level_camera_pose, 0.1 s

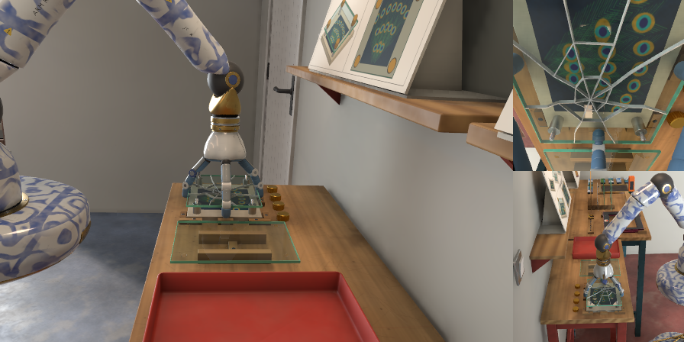R -52 320 833, 2 100 -8, 93 -5 -37, 142, tips 0 -91 140, 74 52 139, -58 34 149. Base. Camera 342, 2 29 96, 100 -6 0
R487580458502600492593495463142t500500500i500500500m500500500 B500500500

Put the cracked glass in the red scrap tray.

R487580458502600491593495463136t500542509i470474511m501499499
